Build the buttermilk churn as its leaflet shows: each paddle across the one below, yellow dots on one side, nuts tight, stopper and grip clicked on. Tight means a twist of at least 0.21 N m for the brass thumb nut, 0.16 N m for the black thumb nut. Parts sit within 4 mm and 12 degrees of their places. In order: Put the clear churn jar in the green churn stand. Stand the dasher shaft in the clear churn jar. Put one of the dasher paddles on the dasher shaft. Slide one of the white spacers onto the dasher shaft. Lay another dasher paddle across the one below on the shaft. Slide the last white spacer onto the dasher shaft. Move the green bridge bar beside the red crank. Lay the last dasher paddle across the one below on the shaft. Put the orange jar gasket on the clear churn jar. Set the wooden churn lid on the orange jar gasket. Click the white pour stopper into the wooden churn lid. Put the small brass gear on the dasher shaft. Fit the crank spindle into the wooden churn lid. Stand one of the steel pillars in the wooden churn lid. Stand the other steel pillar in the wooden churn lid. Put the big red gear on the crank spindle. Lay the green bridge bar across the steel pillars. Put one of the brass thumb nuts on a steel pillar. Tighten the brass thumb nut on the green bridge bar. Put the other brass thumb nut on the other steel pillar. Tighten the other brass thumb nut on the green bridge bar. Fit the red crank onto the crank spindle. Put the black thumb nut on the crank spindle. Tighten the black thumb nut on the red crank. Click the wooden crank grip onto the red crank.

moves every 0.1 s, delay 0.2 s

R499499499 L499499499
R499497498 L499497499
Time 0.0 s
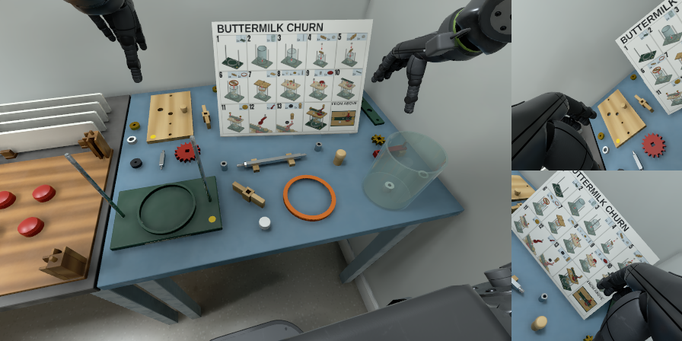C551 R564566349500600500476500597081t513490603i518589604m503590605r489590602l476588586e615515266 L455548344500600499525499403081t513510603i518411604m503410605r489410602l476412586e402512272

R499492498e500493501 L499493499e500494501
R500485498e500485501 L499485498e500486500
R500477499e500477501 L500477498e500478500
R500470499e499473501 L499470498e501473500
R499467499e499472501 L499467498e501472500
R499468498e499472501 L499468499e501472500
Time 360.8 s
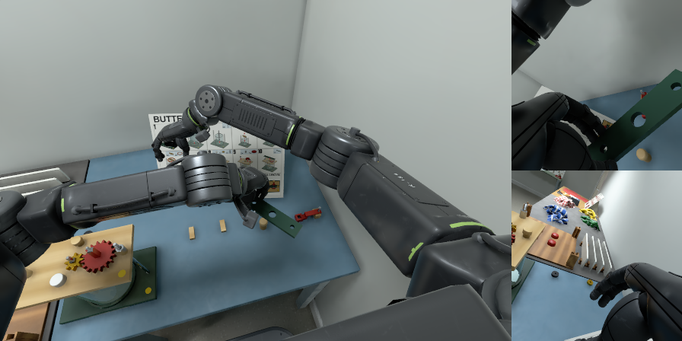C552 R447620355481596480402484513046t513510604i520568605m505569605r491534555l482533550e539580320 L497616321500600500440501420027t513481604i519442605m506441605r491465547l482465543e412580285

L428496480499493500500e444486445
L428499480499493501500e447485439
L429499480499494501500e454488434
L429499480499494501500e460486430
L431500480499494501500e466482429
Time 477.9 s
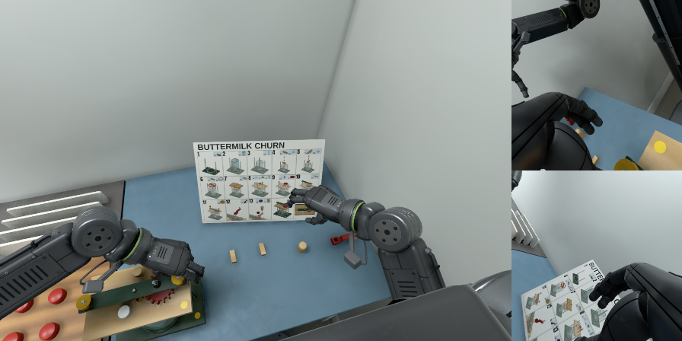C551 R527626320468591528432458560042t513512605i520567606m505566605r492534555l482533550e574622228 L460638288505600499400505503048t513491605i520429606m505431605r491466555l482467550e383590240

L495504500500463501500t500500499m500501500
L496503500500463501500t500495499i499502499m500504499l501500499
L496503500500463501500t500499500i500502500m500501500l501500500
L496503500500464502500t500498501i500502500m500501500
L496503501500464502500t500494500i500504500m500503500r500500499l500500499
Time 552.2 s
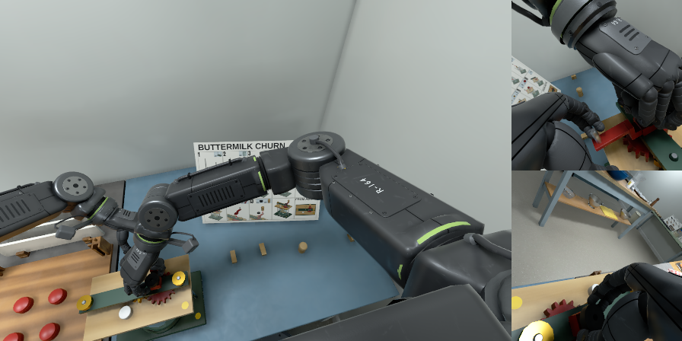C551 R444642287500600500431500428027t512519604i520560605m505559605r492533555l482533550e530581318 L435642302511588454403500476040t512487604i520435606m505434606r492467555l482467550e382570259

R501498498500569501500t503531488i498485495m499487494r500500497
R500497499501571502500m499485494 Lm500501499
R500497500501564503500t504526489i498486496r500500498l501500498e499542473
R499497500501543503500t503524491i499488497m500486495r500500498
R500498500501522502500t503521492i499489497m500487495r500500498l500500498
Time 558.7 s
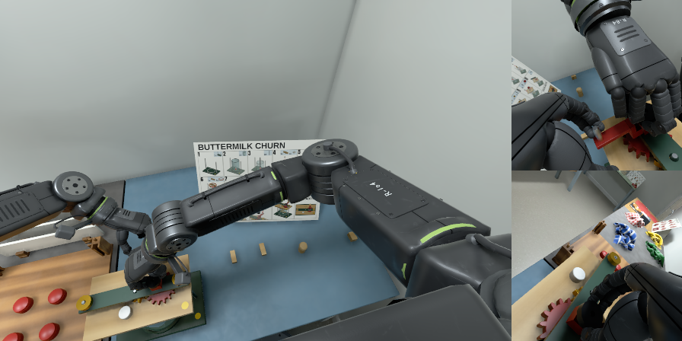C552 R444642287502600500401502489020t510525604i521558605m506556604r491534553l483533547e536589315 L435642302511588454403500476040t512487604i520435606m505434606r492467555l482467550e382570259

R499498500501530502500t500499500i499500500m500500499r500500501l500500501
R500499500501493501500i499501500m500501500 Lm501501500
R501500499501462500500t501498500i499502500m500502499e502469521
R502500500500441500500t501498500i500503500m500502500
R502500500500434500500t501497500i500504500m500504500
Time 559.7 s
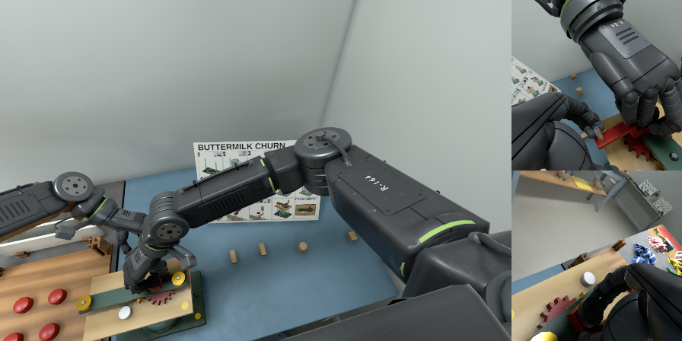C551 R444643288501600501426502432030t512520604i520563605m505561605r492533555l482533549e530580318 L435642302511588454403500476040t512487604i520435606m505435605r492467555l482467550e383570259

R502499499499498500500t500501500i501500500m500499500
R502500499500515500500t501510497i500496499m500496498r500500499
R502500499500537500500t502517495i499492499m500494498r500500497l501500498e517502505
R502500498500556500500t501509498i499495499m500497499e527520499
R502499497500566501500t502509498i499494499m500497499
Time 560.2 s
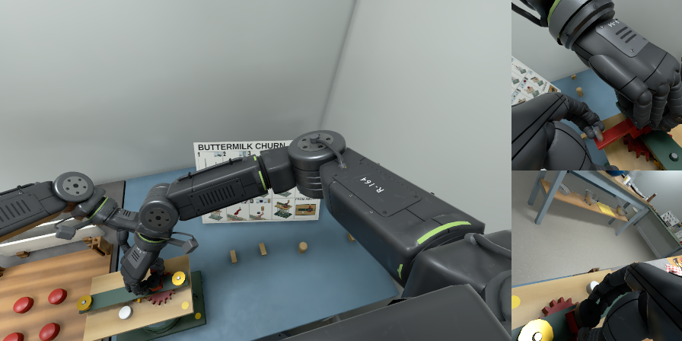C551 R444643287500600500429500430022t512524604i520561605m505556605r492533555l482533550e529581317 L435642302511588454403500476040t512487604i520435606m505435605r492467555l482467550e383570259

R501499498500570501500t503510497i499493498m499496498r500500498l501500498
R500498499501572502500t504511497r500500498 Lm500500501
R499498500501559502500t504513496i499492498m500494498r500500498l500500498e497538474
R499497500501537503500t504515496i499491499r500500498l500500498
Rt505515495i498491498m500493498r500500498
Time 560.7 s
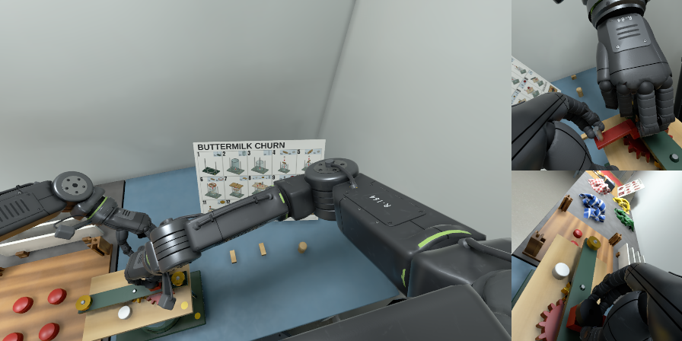C551 R444642287501600499403501523020t510525604i520560605m505556604r492533551l483533546e536597311 L435642302511588454403500476040t512487604i520435606m505433606r492467555l482467550e382570259

Rr500501498l500501498
R500499500501501500500t507514496i498493498m499495498 Lm500502499
Rt508512497i499494499m499496499
Rt508511498i499495499r500501499l500501499
Rt505508498i500496499m499497499 Lm501503499
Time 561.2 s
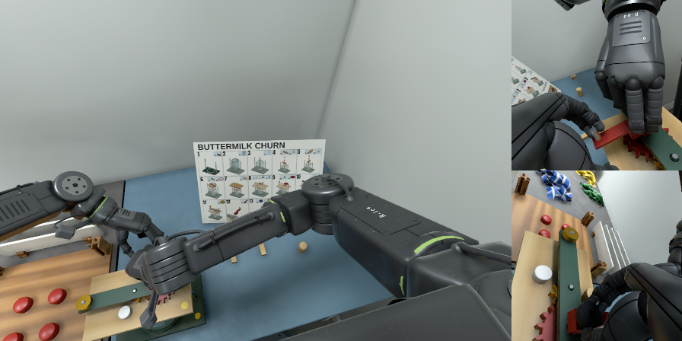C551 R444642287499600500407500537020t510524604i520559605m506555604r492534549l482534544e535599309 L435642302511588454403500476041t512487604i520435606m505433606r492467555l482467550e382570259

Rt501503500i500499500m500499500
R501500500500494500500t499500500i500501500m500501500r500499501l500499501 Lm500504499
R501500499500474500500t500499500m500502500
R501500499500452499500t500499500i500502500m500503500
R502500499500436500500t501498500i500503500m500504500 Lm500501500
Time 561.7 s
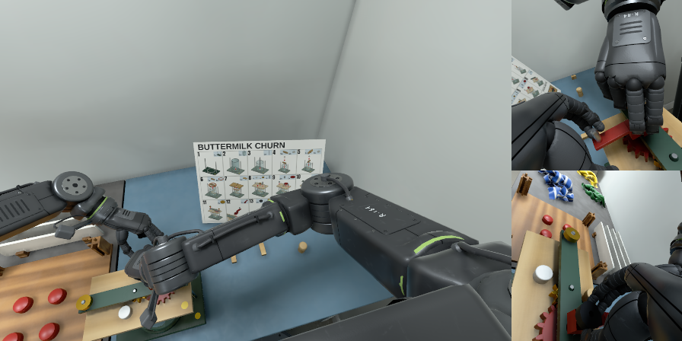C551 R444642287500600500406500533022t509523604i520560606m506555605r492534548l482534544e536599309 L435642302511588454403500476039t512487604i520435606m506435605r492467555l482467550e382570259

R502499500499431500500t501494500i500505500m500506500r500500501l500500501 Lm500499500
R501498501499431501500t502494500m500506500r500500502l501499502
R499497502498436501500t503503500i500496499m500502500r500500506l501499506 Lm500498501
R498496499498455502500m500501500 Lm500498501
R498497497i500495500
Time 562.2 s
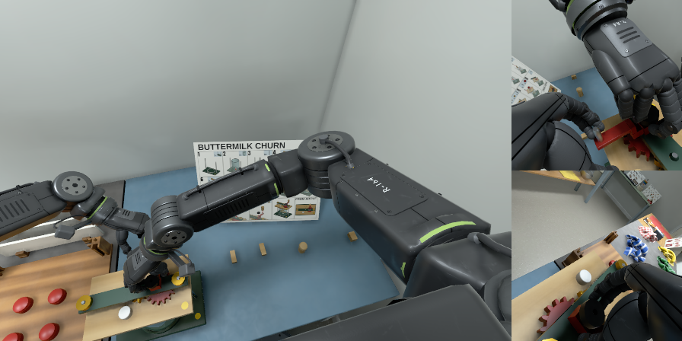C552 R444643287502600501415502447034t510517604i520565606m505563605r492534550l482533546e533582318 L435642302511588454403500476039t512487604i520435606m505436604r492467555l482467550e382570258

Rt501503499i500499500m500499500l500501501
R501499498499502500500t502515496i499495499m500493499r500501499l500501499
R501500499500522499500t503527490i499489497m499487496r500500497l500500498
R502500499500543499500t503530487i499485496m499486495l501500498e518500505
R502500498501559500500t504529487i498482495m499487495r500500498l501500498e524513501 Lm499498500
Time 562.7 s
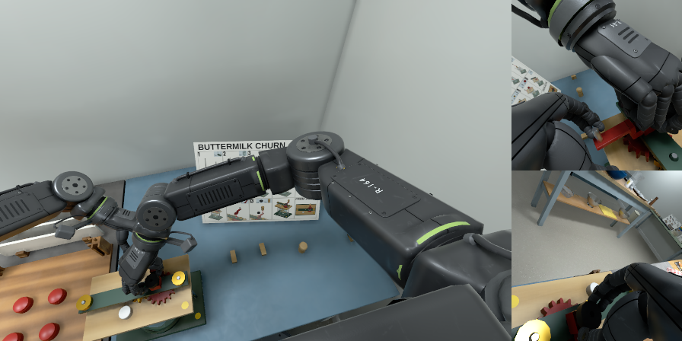C552 R443642287500600500430500428022t512524604i520560605m505558604r492534554l482533549e528581317 L435642302511588454403500476040t512487604i520435606m506435605r492467555l482467550e382570259

R501499497500565501500t505526489i498483495m500490497r500500498l501500498
R500498497500569502500t506523491r500500498l500500498
R499498499501569503500t506519493i498487497m501493498e503545474
R499498500501554503500t503509498i499495499m500497499r500501500l500501500 Lm500500501
R498498500501530502500t501500500i499501500m499500500r500500501l500500501 Lm501501500
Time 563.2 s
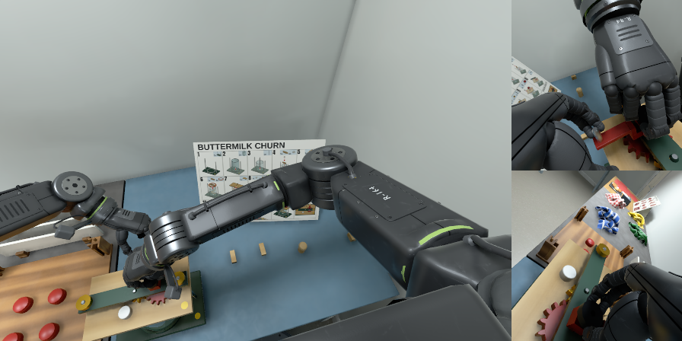C551 R443642287502600499400502510019t509526603i521558605m505556604r492534551l483533546e535592314 L435642302511588454403500476040t512487604i520435606m505433605r492467555l482467550e382570259

R499499499501493501500t501500500i500503500m499501500e500492505
R500500499501462500500t502500500i500504500m499502500
R501501500500442500500t503500499i500504500m500503499
R501500500499435500500t502499499i500504500m500505500
R500499502499435501500i500501500
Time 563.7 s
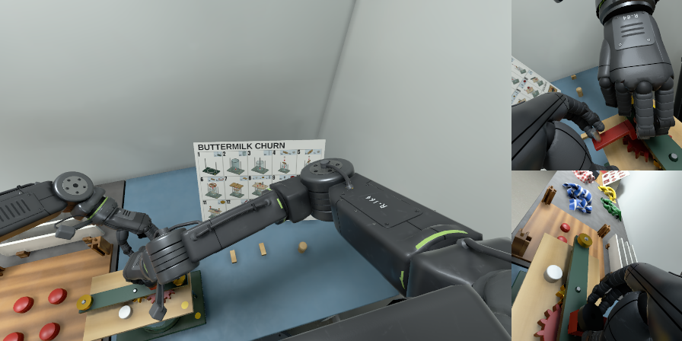C551 R443643286501600500400501501026t509521604i521562605m504559604r492534552l482533547e535589315 L435642302511588454403500476040t512487604i520435606m506434605r492467555l482467550e382570259

R499497502499436501500i500499500
R499496501499446502500t503497501i499496500m501498501r499500504l500500503
R500496499498465502500i499495500
R501497498t503497501m501497501
Ri500496501m501496501
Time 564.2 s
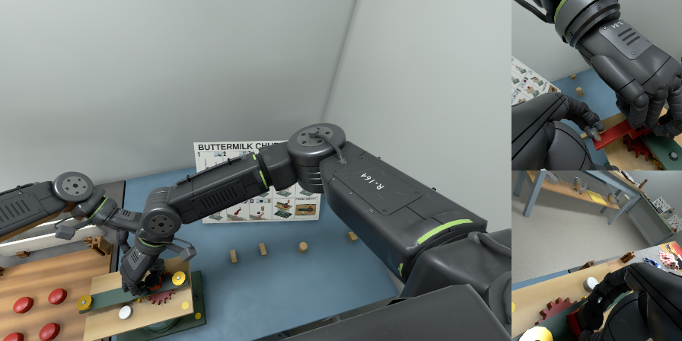C551 R443643287500600500432501427029t511519604i520560605m505561605r492533554l482533549e528579318 L435642302511588454403500476040t512487604i520435606m506434605r492467555l482467550e383570259

R502499500500510500500i500498500m500498500
R502500500501531499500t501509499i500496499m500497499r500500499l500500499e513496506
R502501499501551499500t502522494i499491497m499492496r500500498l500500498e524514502
R502500497500563500500t503532488i498486495m499487494e528533493
R501499497500569502500t504527489i498485495r500500498l501500498
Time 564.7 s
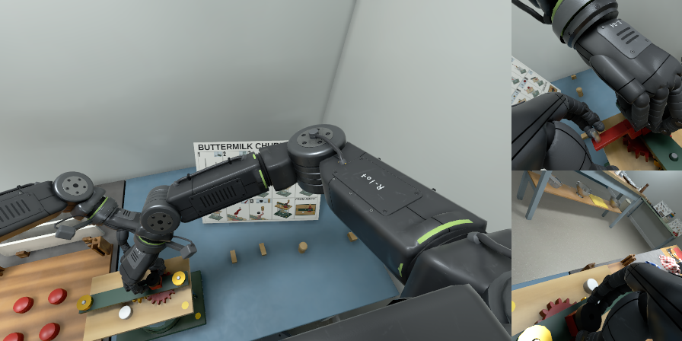C551 R444643287502600501417502444022t512522604i520557605m505556604r491534554l482533549e531579319 L435642302511588454403500476040t512487604i520435606m506434605r492467555l482467550e383570259

R500498499501571503500t505525491i498484495m500488496r500500498l501501498e511550475
R499497500501564503500t504515496i499490498m500493498r500500499l500500499e499540475 Lm499501500
R499497500501543503500t501502500i499498500m500499500r500500501l500500501
R499498500501512502500t501499500i499501500m500501500
R500499500501476500500t501499500i500502500m500502500l500500501
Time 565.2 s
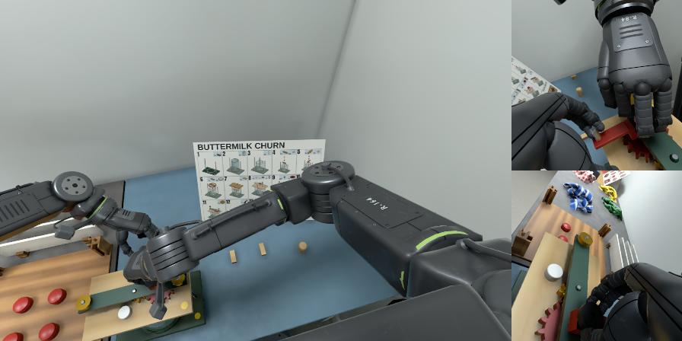C551 R443642287500600499405500531021t509523604i520557605m504556604r491533552l482533547e535596311 L435642302511588454403500476040t512487604i520435606m505434605r492467555l482467550e382570259

R501500499500450499500t502499499i500503499m500503499
R502500499500436500500t501499500i500504500
R502499501499433500500t500499500m500503500 Lm501500500
R500498502499434501500t500499500m500502500
R499496502499439501500t502501501i500498500m501500501r500500502l500500502
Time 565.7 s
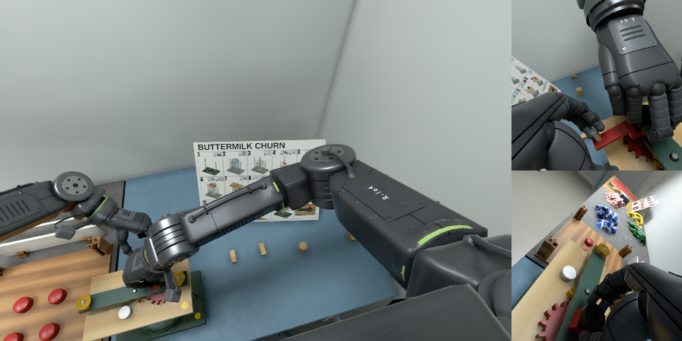C552 R444643286502600501404502471028t510520604i520561605m504559604r491534554l482533548e533583318 L435642302511588454403500476040t512487604i520435606m505435605r492467555l482467550e382570259

R499496499498456502500t502503501i500495500m501497501
Rm501497501
Rt501503500i500498500m500496500 Lm500499500
R502499499500503500500t501512497i499495499m500497499r500500499l501500499
R502500500500523500500t502523492i499490497m499492496r500500498l501500498 Lm499499500
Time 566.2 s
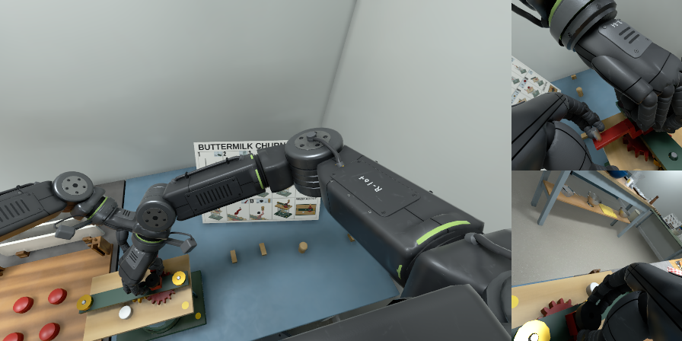C551 R443642287500600500435500424026t512520605i520559606m505557605r491534555l482533550e527580317 L435642302511588454403500476040t512487604i520435606m506435605r492467555l482467550e383570259

R502500499500543500500t503525491i499488496m500491496r500500497e520505504
R502500498500559500500t502521493m500492497l501500498e528524497
R501499497500567501500t504519494i498487497m500492498r500500498l501500498
R500498498501571502500t505518494r500500498 Lm501501500
R499498500501570502500t505514496i498491498m500494498e502546473
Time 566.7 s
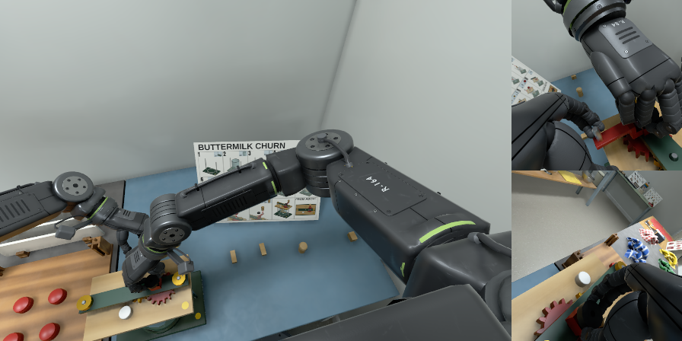C551 R444643287502600500404502471020t509524603i521558605m505556604r492533553l483533548e535585317 L435642302511588454403500476040t512487604i520435606m505433605r492467555l482467550e382570259

R499498500501552503500t502506499i500497499m500498499r500501500
R499498500501527502500t500500499i500501500m500501500r500500501l500500501
R500499499501490501500t500499500i500502500m500502500e501490507
R501500499501459500500i500503500m500503500
R502501499500439499500t502500500i500504500m500503500 Lm499501500
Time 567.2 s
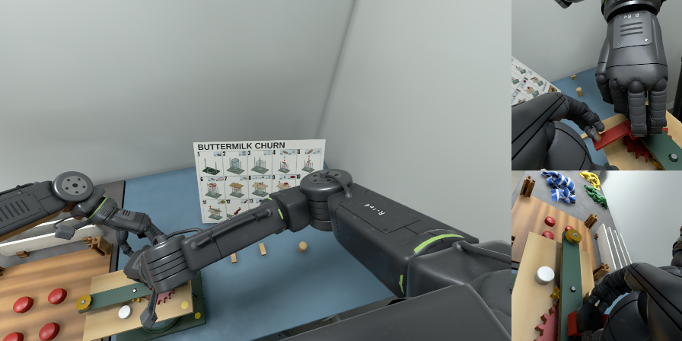C551 R443642287500600500405500531024t507521603i520558605m505556604r492533552l482533547e535596311 L435642303511588454403500476040t512487604i520435606m506434605r492467555l482467550e382570259

R502500500499433500500t501498500i501504500m500504500 Lm499500500
R500498502499433500500t501498500i500502500m500504500
R499496503499435501500t503499501i499500500m500502501r500500502l500500502
R498496501498449502500t504504501i499495500m500497501r500500503
R500496498498469502500l500500502
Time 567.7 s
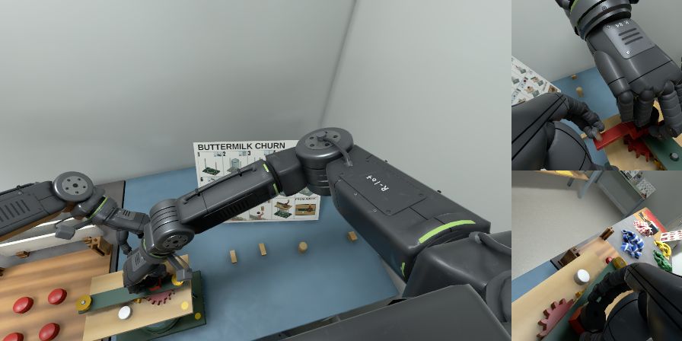C552 R444643287502600501417502444031t510519604i521563605m505562605r492533553l482533548e530578319 L435642302511588454403500476040t512487604i520435606m505434605r492467555l482467550e382570259

Ri500495500m500495500
Rt501506498i500498499m500498499
R502499499500515500500t501516495i499493498m500494497r500501498l500500498
R502500499500537500500t502524491i498489497m500491496r500500497e517503504
R502500498500556500500t502521493l501500498e528521499
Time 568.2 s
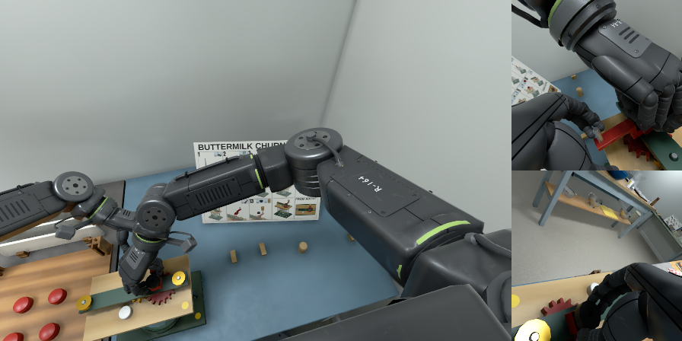C551 R443642287500600500433500426023t512523604i520560605m505557604r492534555l482533550e527579318 L435642302511588454403500476040t512487604i520435606m505434605r492467555l482467550e382570259

R502499497500566501500t503520493i498487497r500500498l501500498
R501498498500570502500t505519494i499486497m499492498r500500498
R499498499501572502500i499487497m499493498r500500498l500500498
R499498500501559503500t506517495i499489497m500494498r500500498l500500498e497538475 Lm501501500
R499498499501537502500t506515496i498491498m500497499r500500498
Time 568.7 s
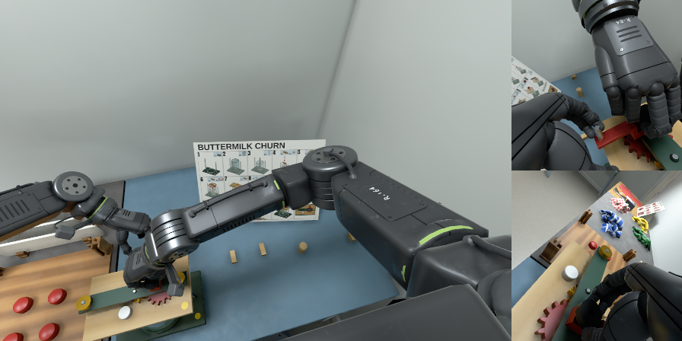C552 R443643287501600499400501505019t509525604i521559605m505554604r492533551l483533547e536592313 L435642302511588454403500476040t512487604i520435606m505434605r492467555l482467550e382570258

Rt508513497i498494499m500499500r500500498l500501498
Rt508511497i499495498m499500500r500501498
R499499500t508509498i499496499m500501500
Rt508508498i499497499m500502500l500501499
Rt505505499i499498499 Lm499502500
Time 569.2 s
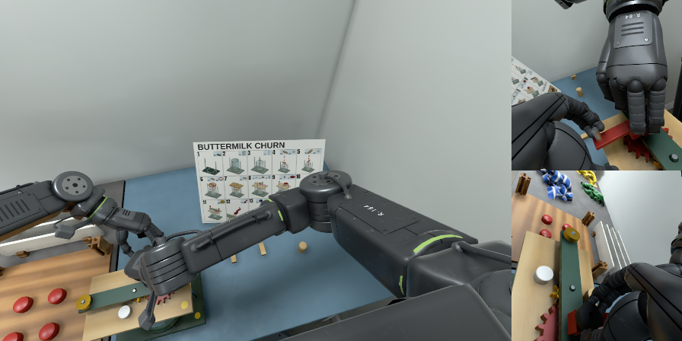C551 R443642287500600500407500537021t509523604i520558605m505554604r492534549l482534544e534598310 L435642303511588454403500476040t512487604i520435606m506434605r492467555l482467550e382570259

Rt501502500i500499500m500501500
R499500499500494500500t499500500i501500500l500499501
R500500499500474500500t499499500i500501500m500502500
R500501499500452500500t500499500i500503500m500503501
R501500499500437500500t501499500i500504500m500504501
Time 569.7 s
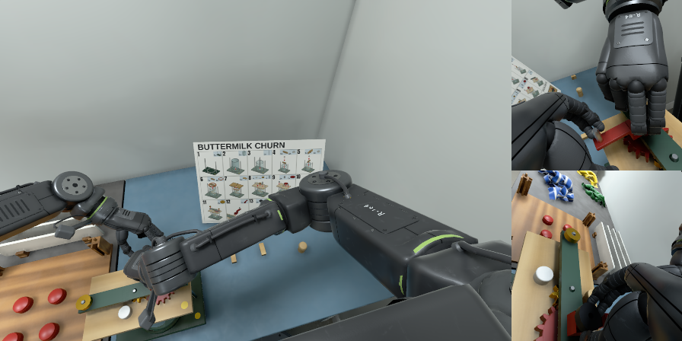C551 R443642287500600500406500533023t509520604i520558605m505554604r492534548l482534544e535597310 L435642302511588454403500476040t512487604i520435606m505435605r492467555l482467550e382570259

R501499500500433500500t501495500i500505500m500506501r500500502l500500501
R501497502499434501500t503495500i500503500m500507500r500498503
R500497502499437501500t504503500i500499500m500500501r500499507l501499506 Lm500499500
R499496500498452502500t503507500i500496500m500496500
R500496497t501506500i500496500m500496500
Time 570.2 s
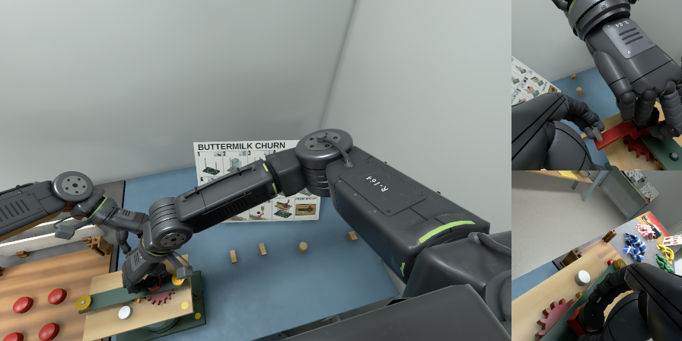C551 R444643287502600501419502442034t511516604i520563605m505562605r492533552l482533546e530580318 L435642302511588454403500476040t512487604i520435606m505435605r492467555l482467550e382570259

R501498496t500504500i500496500m500496500l500500501
R502499498499500500500i500499500m500499500
R502500499500519499500t501515496i499495499m500494498r500501498l500500498
R502500499501541499500t503524492i499490498m499490496r500500497e519506503
R502500498501559500500i499489497l501500498e528524497
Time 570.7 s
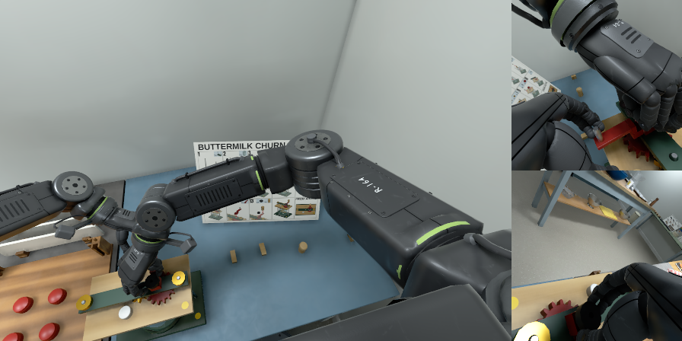C551 R443642286500600499434500425026t512520605i520560605m505557605r492533555l482533550e527580317 L435642302511588454403500476040t512487604i520435606m505434605r492467555l482467550e382570259

R501499497500568501500t504522493i499487497m500490497r500500498l501500498
R500498498500571502500t505519494i498488497m500491497r500500498
R499498499501571503500t505515496i498491498m500493498e503546471 Lm500501500
R499498499501554503500t503507498i499497499m500497499r500500499
R499498499501530503500t500501500i500501500m500501500r500500501l500500501
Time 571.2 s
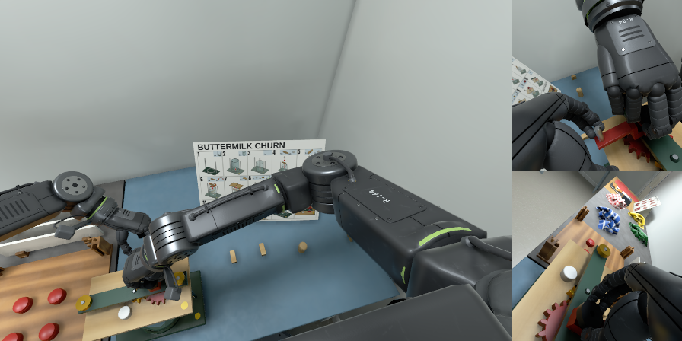C552 R443643286502600499400502509020t510524604i520558605m505555605r492533552l483533547e535594312 L435642302511588454403500476040t512487604i520435606m505434605r492467555l482467550e382570258

R499499499501493501500t501500500i500502500m500502500
R500500499501462500500t502500500i501504500m499503500e502470522
R501500500500441499500t503500500i500504500m499503500
R501499500499433500500t502498499i500505500m500505500
R500498502499433500500i500502500e481456517
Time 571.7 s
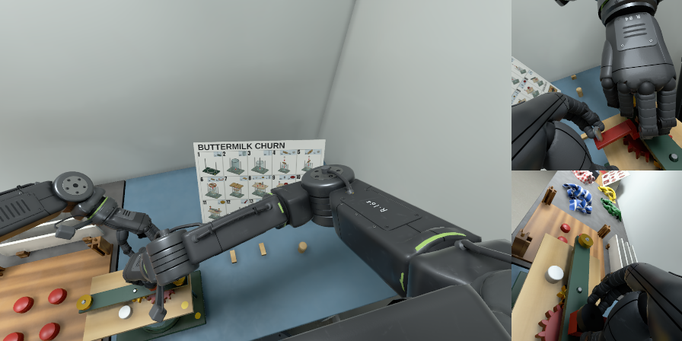C551 R443643286501600500400501500027t509520604i521561605m504558605r492533553l483533548e535591314 L435642302511588454403500476040t512487604i520435606m505435605r492467555l482467550e382570259

R499497502499433501500t502500500m501501500r500500502l500500502
R499496500498447502500t503504501i500496501m501496501r499500503
R500496498498467502500t502503501
R501497498t501503500i499495500m500496500
R501499499499497501500t500502499i499498499m500499499
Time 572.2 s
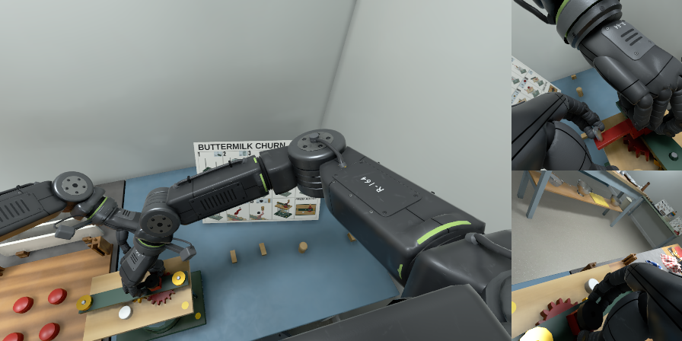C551 R443642286501600500433500426027t512520605i520561606m506558606r492533555l482533550e528581317 L435642302511588454403500476040t512487604i520435606m505435605r492467555l482467550e383570259

R501499499500514500500t501512497i499495498m500495498r500501499l500500499
R502500500500534500500t502519495i499492498m500492497r500500497l500500498
R502500499501552500500t502523492i499489497m499489496e520500506
R502499498500561500500t503525491i499488497m499488495r500500498l501500498
R501499497500566501500t503522492r500500498l501501498
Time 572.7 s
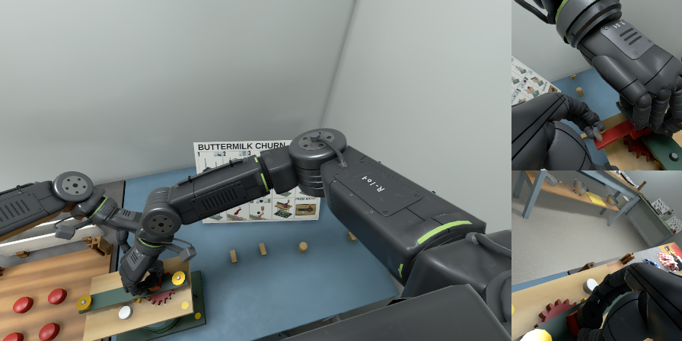C551 R443643287501600501416501447023t512523604i520559605m506557605r491533553l482533548e531580319 L435642302511588454403500476040t512487604i520435606m505435605r492467555l482467550e382570259

R500498498500569502500t503520493i498489497m500490496r500500498 Lm500499500
R499498499501563503500t502512497i499494499m500494498r500500499l500500499
R499498499501542503500t501503500i500499500m500499500r500500501l500499501
R499498499501512502500t501500500i500501500m500501500
R500499499501476500500t501500500i500503500m500502500 Lm500501500
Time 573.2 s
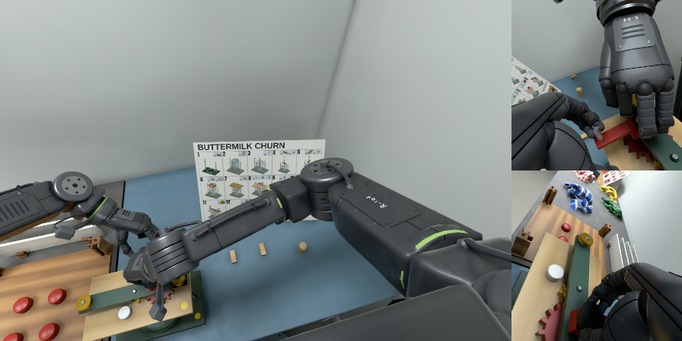C551 R443642286500600499405500531023t510521604i520558605m505556605r492533551l482533546e534596311 L435642302511588454403500476040t512487604i520435606m505434605r492467555l482467550e382570259

R501500500500451499500t501501499i500504500m500503500
R502501500500437499500t501500499i500504500m500503500
R501499501499435500500t501499499m500504500
R500498502499435501500i501500500
R499496502499438501500t502501501i500499501m500498501r500500503l500500503
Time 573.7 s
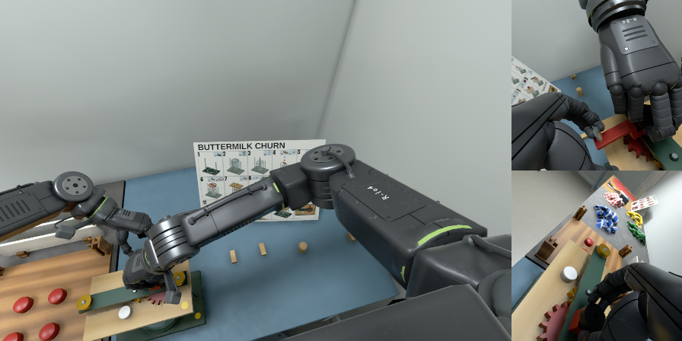C552 R444643286502600500404502472029t511519604i520563605m505560605r492533552l482532547e533583318 L435642302511588454403500476040t512487604i520435606m505434605r492467555l482467550e382570259

R499496500498454502500t501503501i500496500m500496500
Ri499495500m500495500
Rt500501500m500498500
R502499499500502500500t501506498i499497499m500497499l500501499
R502500500501521500500t502515496i499494499m500494498r500500498l501500498
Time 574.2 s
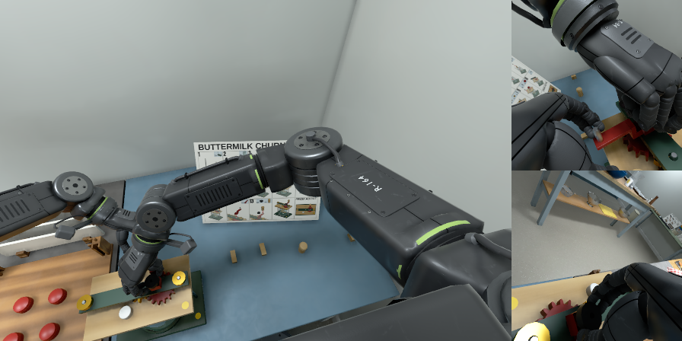C551 R443642287500600500435500424025t512521605i520559605m505557605r492533555l482532550e527579318 L435642302511588454403500476040t512487604i520435606m505434605r492467555l482467550e383570259

R502500499501541499500t502522493i499490497m500490496e519503505
R502500498500558500500t502521493i499489497r500500497l501500498e527522498
R502499497500566501500i499488496m499490496l501500498
R501499498500570502500t504519494i498489497r500500498
R499498499501571503500t504515495i499491498m500492497r500500498e504548473
